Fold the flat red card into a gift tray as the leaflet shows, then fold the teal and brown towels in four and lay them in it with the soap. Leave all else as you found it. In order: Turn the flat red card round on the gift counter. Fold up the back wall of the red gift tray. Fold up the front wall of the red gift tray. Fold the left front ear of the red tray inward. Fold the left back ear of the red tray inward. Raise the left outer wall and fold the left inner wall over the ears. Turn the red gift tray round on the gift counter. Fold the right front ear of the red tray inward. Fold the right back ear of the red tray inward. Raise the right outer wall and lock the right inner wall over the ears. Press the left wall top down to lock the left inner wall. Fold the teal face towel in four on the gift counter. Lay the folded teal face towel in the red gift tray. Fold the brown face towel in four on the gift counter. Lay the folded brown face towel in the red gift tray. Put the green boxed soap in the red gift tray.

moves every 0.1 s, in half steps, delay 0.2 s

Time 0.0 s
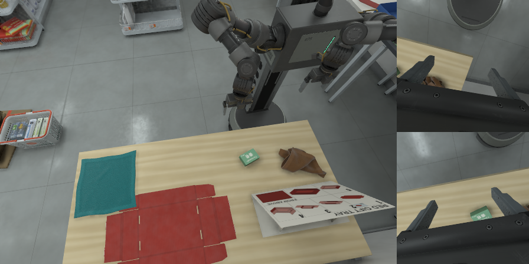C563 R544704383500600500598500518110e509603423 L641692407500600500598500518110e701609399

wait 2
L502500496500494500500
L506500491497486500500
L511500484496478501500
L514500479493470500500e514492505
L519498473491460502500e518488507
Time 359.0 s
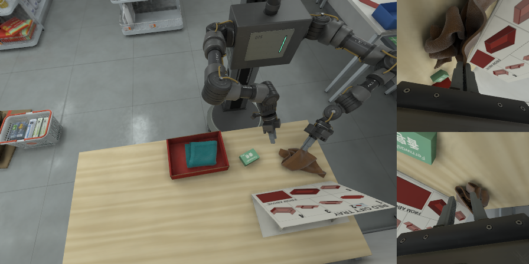C563 R595725350533579448548534581030e517646372 L629725337446558438511432427003e714657410

R524518492501512492500e529514498 L509490498507510512500
R522516493500510493500e526510501 L508490497506508511500
R518512494499508496500e521512501 L506494498505506506500
R512510496500506497500 L504496499504504505500
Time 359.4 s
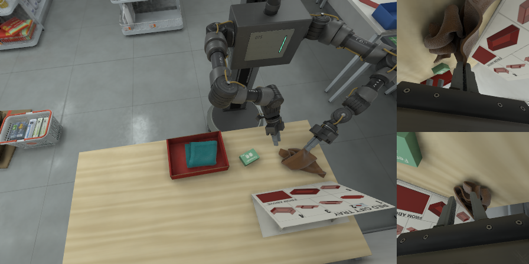C563 R601730348532577445558530576030e523651371 L631723337437556446512438422003e717657413

R508506497500504497500 L504498499502502503500
R506502498 L502498499502502503500
hold
hold
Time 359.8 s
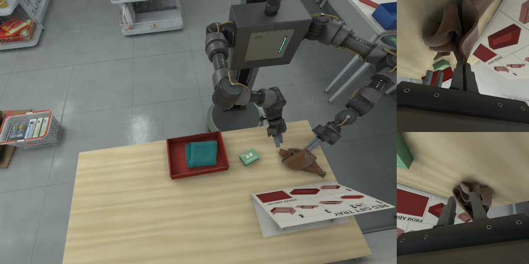C563 R604732347532576443563528573030e527653371 L633722336433554450512441420003e717657414

hold
R501502502
R503504500
R509508498
R510512497
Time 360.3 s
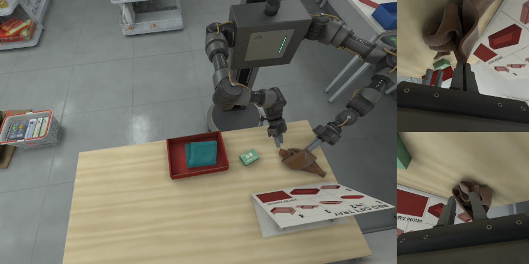C563 R604732347532576443563528573030e527653371 L632722336432554451512441420003e717657413

R512516493
R513518490
R513520490
R510520487
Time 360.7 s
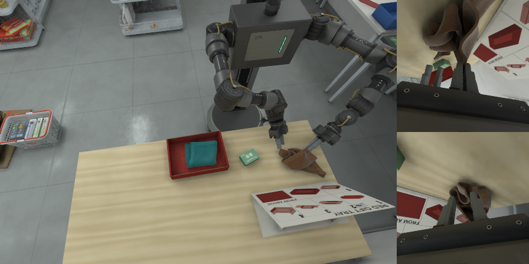C563 R607735346532576443563528573030e529656372 L632722336432554451512441420003e717657413

R509518486
R506518485
R506516485
R503512488
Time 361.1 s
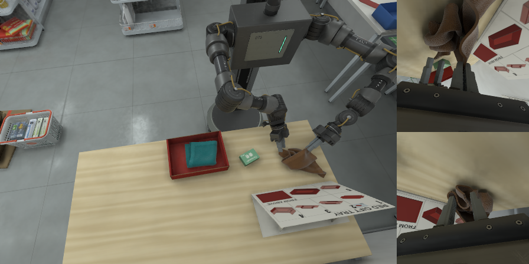C563 R609739343532576443563528573030e530659372 L632722336432554451511441420003e717657413

R504508492
R501506494
hold
hold
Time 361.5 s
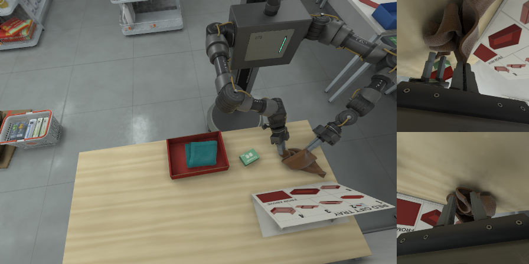C563 R610742341532576443563528573030e531662372 L632722336432554451511441420003e717657413

R500500500500500500493
hold
hold
R498498501500500500493
hold
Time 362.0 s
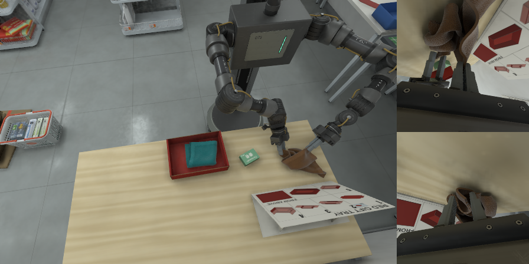C563 R610742340532576443563528573023e531662372 L632722336432554451512441420003e717657413

R500500500500500500494
hold
R500500500500500500497
hold
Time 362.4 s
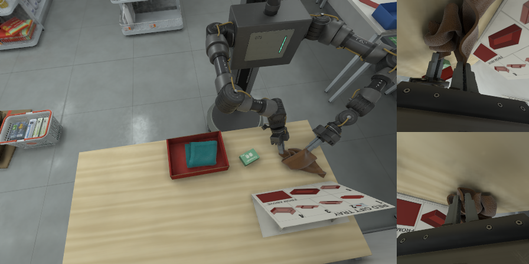C563 R610742341532576443563528573010e531662372 L632722336432554451511441420003e717657413

R500498500500500500497
hold
hold
hold
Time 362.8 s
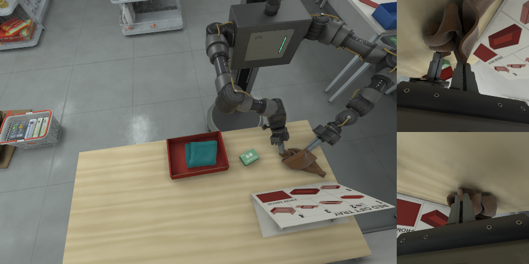C563 R610742340532576443563528573003e531662372 L632722336432554451511441420003e717657413

hold
R498500501500500500504 L501498502
R500498503500498500500 L502496503
R501494502500496500500 L505496504503500500500
R501490502500494500500 L506494505504500502500
R501486502501490502500e492482499 L509492506505502504500
